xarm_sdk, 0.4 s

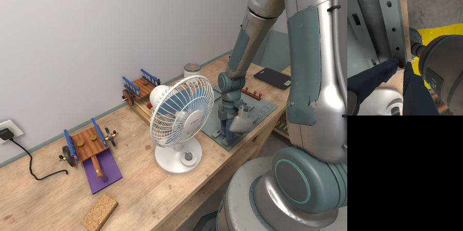R 272 -184 65, -26 18 -95, -79 53 32, 17. Base. Camera 131 303 658, 49 -52 -70, -75 -66 -4
arm.set_servo_cartesian([271.8, -183.9, 65.2, 161.6, 0.1, -123.9])
arm.set_gripper_position(162)
base.move(0.0, 0.0, 0.0)

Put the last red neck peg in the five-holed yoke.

arm.set_servo_cartesian([271.8, -184.2, 53.8, 161.7, 0.1, -123.9])
